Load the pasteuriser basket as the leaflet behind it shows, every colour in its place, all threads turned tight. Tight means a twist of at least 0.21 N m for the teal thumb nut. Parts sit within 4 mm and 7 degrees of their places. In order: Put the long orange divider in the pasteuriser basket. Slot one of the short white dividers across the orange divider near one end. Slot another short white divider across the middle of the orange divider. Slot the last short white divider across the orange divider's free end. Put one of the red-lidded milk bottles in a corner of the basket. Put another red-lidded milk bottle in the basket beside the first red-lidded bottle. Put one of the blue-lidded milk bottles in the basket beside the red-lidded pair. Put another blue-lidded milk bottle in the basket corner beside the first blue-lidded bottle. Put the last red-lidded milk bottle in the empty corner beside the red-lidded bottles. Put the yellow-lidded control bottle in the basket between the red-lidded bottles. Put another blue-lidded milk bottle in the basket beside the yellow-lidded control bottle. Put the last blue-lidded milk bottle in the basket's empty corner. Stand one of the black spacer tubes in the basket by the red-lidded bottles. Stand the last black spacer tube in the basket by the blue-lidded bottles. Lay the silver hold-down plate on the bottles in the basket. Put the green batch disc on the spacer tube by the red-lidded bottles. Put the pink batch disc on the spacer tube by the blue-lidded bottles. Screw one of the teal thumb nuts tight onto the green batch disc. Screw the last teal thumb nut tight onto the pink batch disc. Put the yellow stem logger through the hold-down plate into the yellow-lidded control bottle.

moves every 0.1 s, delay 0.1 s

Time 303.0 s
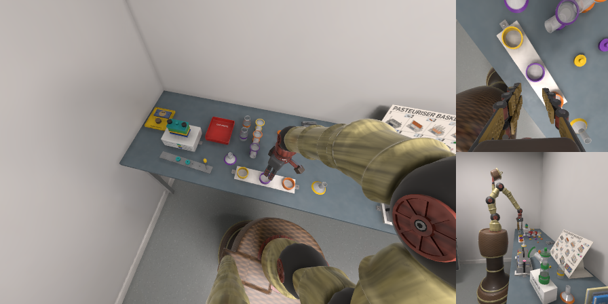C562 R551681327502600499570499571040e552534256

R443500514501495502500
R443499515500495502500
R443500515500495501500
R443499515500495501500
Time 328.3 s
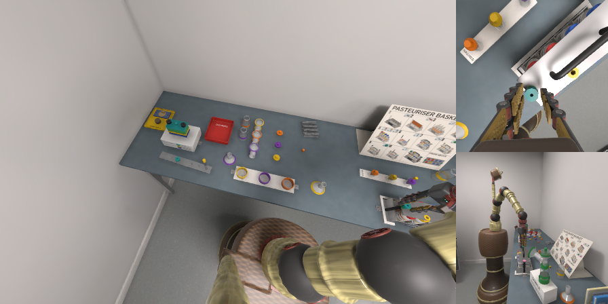C562 R701689290501600500567500426033e620559261

R499498500500442500500
R499498500500442500500
R498499499500443499500
R498498499500443499500
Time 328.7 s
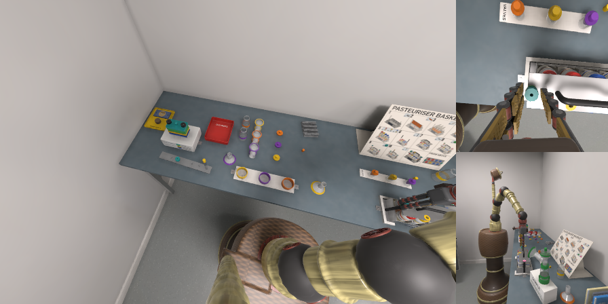C562 R701689290500600500600500498033e620559261

R499498499500443499500
R499498499499442500500
R499498499499442500500
R499498500500443500500
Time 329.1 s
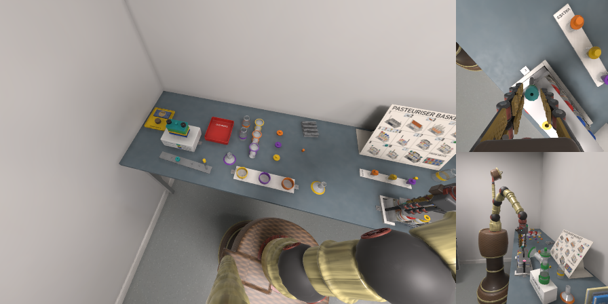C562 R701689290500600500570500571033e620559261

R498498500500443500500
R498498499500446499500
R498498499500465499500
R499498499500486500500
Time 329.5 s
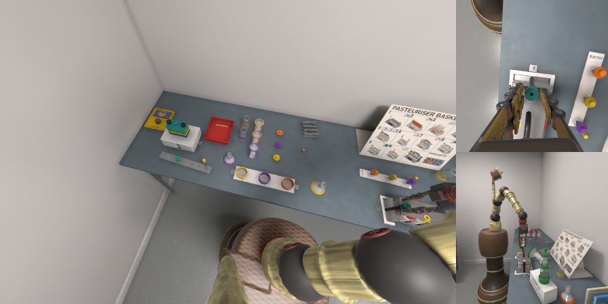C562 R701689290501600500501500600033e619559261

hold
R499498500500500500490
hold
R498498499
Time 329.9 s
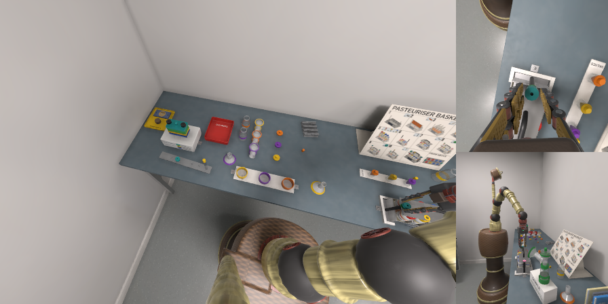C562 R701689290500600500496500600033e620559261

hold
hold
hold
hold
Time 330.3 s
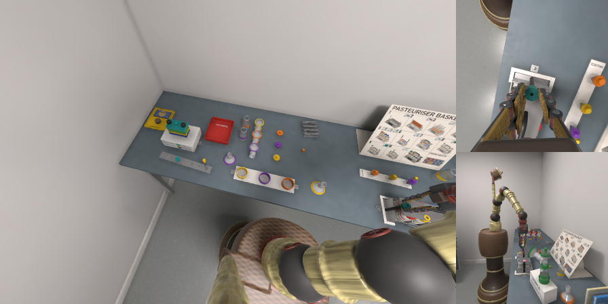C562 R701689290500600500496500600026e620559261

hold
R499498499501523500493
R499498499501545500500
R499498499500557500500
R499498499500557500504
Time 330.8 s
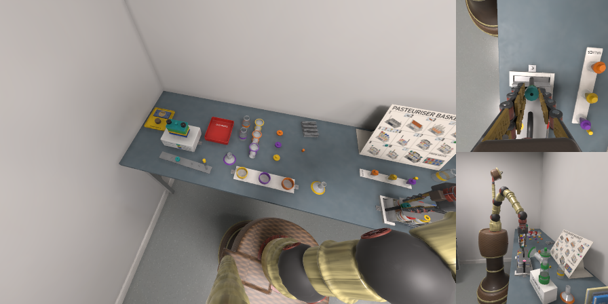C562 R701689290500600501526499597026e620559261

R499498499500558500500
R499498499500558500500
R499498499500558500500
R499498500500557500500
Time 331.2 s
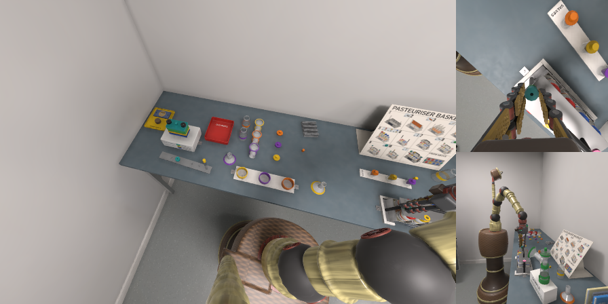C562 R701689290501600500588499548025e620559261

R499498500501557500500
R499498500501557500500
R499498500501558500500
R499498500500558500500
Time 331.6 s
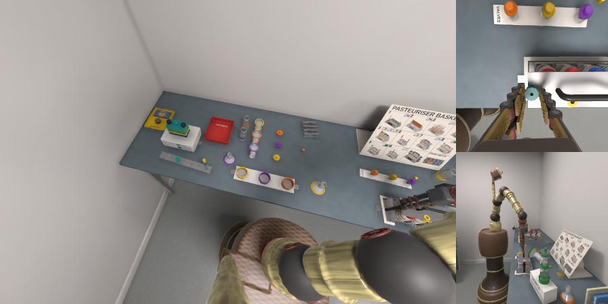C562 R701689290501600500595500470025e620559261

R499498500501558500500
R499498500501557500500
R500498500501557500500
R500498500501558500500
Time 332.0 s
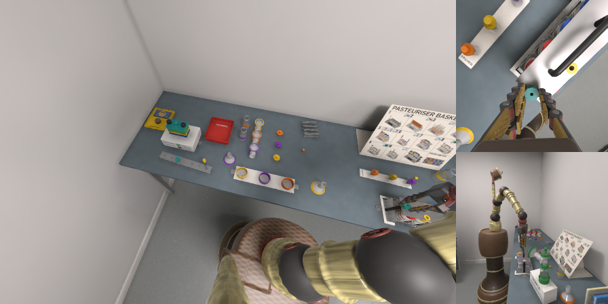C562 R701690290500600500543500410025e620559261

R500498500501558500500
R500498500501558499500
R500498500500557499500
R500498500500557499500
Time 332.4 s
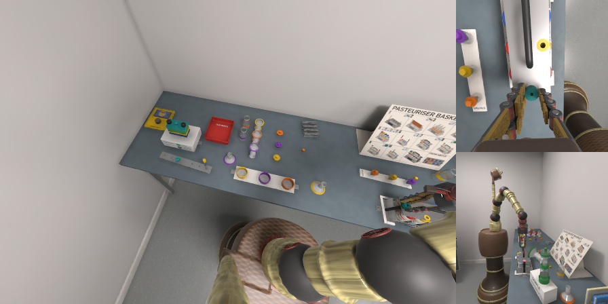C562 R701690290500600500464500407025e620559261

R500498499501558500500
R500497499501558500500
R500497499500558499500
R500497499500557499500
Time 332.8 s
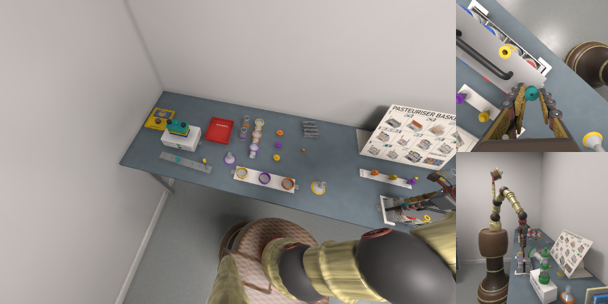C562 R701690290500600501407500462025e620559261

R500497499500557499500
R500497499500558499507
R500497499500558500500
R500497499500554500510
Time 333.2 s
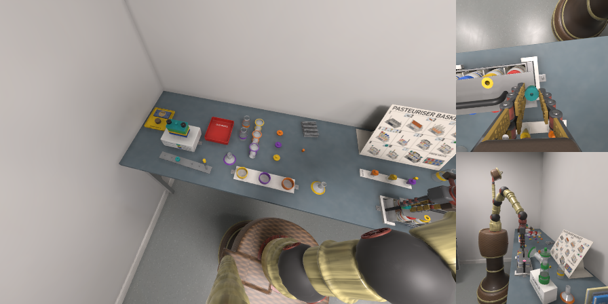C562 R701690290500600500409500541025e620559261

R499497499500535500508
R499497499500514499500
hold
hold
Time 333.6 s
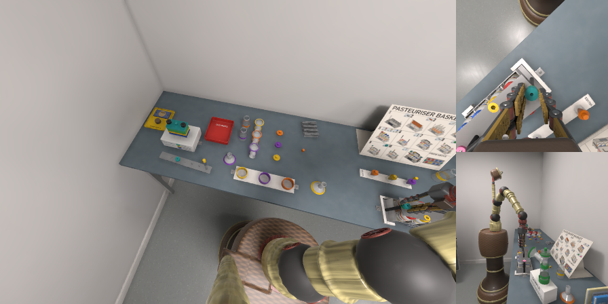C562 R701690290500600500441500581026e619558261

R499498499500500500500
R499499499500496500500
R499499500500477500500
R498498500500457500500
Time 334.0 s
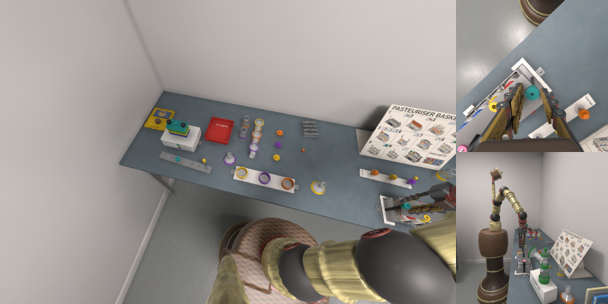C562 R701689290501600500440500580034e620559261

R498498499500445500500
R498498499500443500500
R498498499500443500500
R499498499500443499500
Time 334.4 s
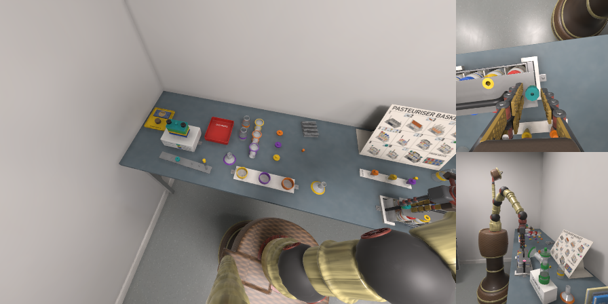C562 R701689290500600500403500523034e620559261

R499498499500442499500
R499498499500442500500
R499498500500442500500
R499498499500443500500
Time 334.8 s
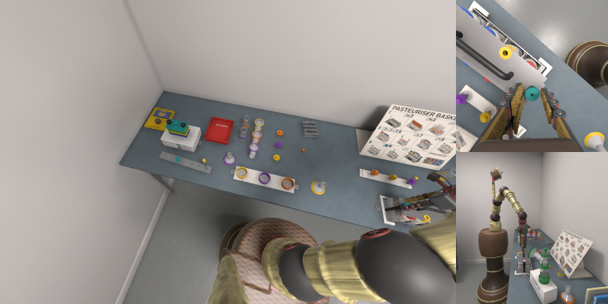C562 R701689290501600501416501445034e620558261

R498498499499443499500
R498498499499443499500
R498498500500442500500
R499498500500442500500
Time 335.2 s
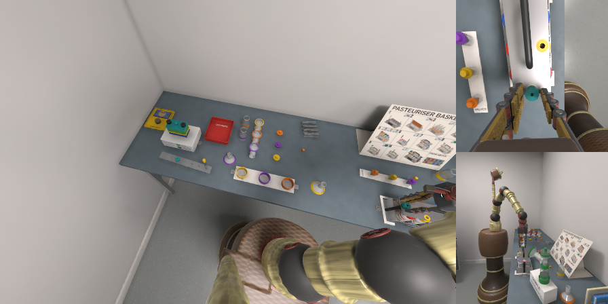C562 R701689290501600500482500402034e619558261

R500498499500443500500
R499498499500443500500
R498498499500443500500
R498498499500442499500
